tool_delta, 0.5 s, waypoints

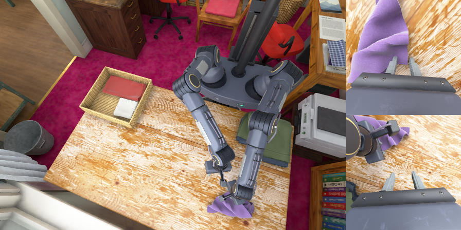R 173 904 84, 0 98 -21, -99 -2 -10, 46. L 283 1060 -10, 1 100 -6, -27 6 96, 33. Base. Camera 1837, -4 91 41, 100 4 0

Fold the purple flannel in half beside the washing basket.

R500500500 L499497504500500500490 B500500500
